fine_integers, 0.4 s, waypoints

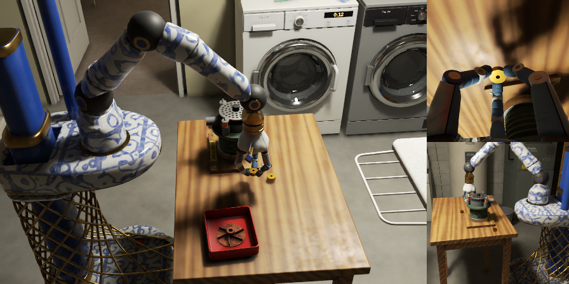R 518 -135 863, 1 -1 -100, -74 68 -1, 20, tips 0 -18 146, 15 9 146, -16 8 146. Base. Camera 410 -1197 1784, -1 80 -61, 100 -3 -4
51781,-13543,86296,-12627,28679,-148,1997,0,-1847,14570,1535,874,14635,-1568,847,14639,0,0,0

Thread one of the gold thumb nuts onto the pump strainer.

49144,-9954,93029,-22740,21619,-102,527,0,-528,13932,-252,-146,13582,293,-139,13578,-5,7,3
